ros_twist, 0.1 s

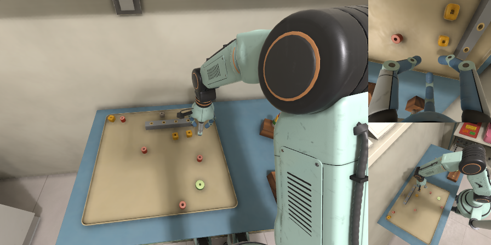R 459 84 899, -1 -1 -100, 97 -26 -1, 40, tips 0 -28 146, 25 14 146, -24 14 146. Base. Camera 50 202 1469, 61 -7 -79, -11 -99 0

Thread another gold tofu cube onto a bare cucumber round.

twist: {linear: {x: 0.067, y: 0.117, z: -0.029}, angular: {x: 0.00, y: -0.01, z: -0.28}}
gripper: {position: 0.041}
thumb: {thumb_x: 0.000, thumb_y: 0.000, thumb_z: 0.000}
index: {index_x: 0.000, index_y: 0.000, index_z: 0.000}
middle: {middle_x: 0.000, middle_y: 0.000, middle_z: 0.000}
cmd_vel: {linear: {x: 0.000, y: 0.000}, angular: {z: 0.00}}
